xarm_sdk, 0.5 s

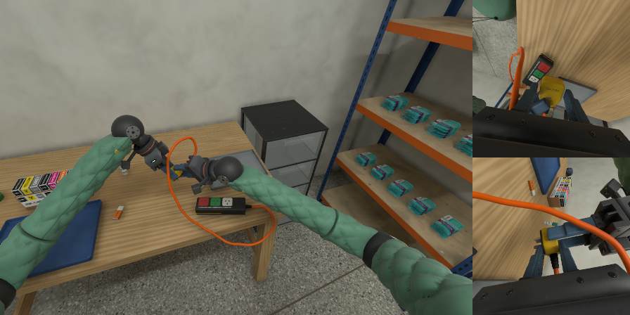R 734 118 202, 48 79 -37, -5 45 89, 29. L 737 147 202, 5 -45 -89, 96 27 -8, 52. Camera 149 -9 740, 76 -10 -64, -12 -99 0
right.set_servo_cartesian([733.6, 118.0, 201.7, 112.6, 15.0, 155.0])
right.set_gripper_position(224)
left.set_servo_cartesian([737.4, 146.7, 201.6, -174.7, 26.2, 108.0])
left.set_gripper_position(399)

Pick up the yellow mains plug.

right.set_servo_cartesian([733.6, 118.0, 202.2, 112.6, 15.0, 155.0])
right.set_gripper_position(4)
left.set_servo_cartesian([737.4, 144.0, 194.9, -174.6, 26.2, 108.0])
left.set_gripper_position(89)
